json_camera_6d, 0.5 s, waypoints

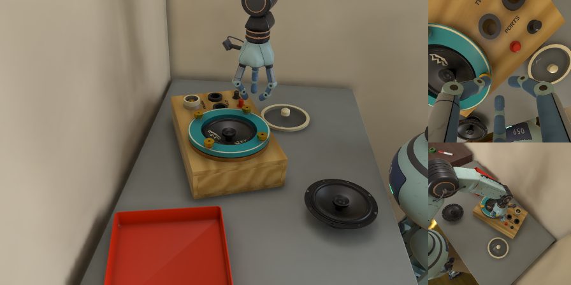R 107 -134 1097, 0 82 58, 91 -23 33, 33, tips 0 -25 147, 21 12 146, -21 12 146. Base. Camera 688, 1 -82 -58
{"arm": {"position": [0.107, -0.134, 1.097], "rotation": [-0.407, -0.527, 0.746, 0.913, -0.232, 0.335], "gripper": 0.033, "thumb": [0.000, -0.025, 0.147], "index": [0.021, 0.012, 0.146], "middle": [-0.021, 0.012, 0.146]}, "base": [0.000, 0.000, 0.000]}

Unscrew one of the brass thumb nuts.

{"arm": {"position": [0.088, -0.116, 1.084], "rotation": [-0.012, -0.575, 0.818, 1.000, -0.003, 0.013], "gripper": 0.034, "thumb": [0.000, -0.026, 0.147], "index": [0.022, 0.012, 0.147], "middle": [-0.022, 0.013, 0.146]}, "base": [0.000, 0.000, 0.000]}
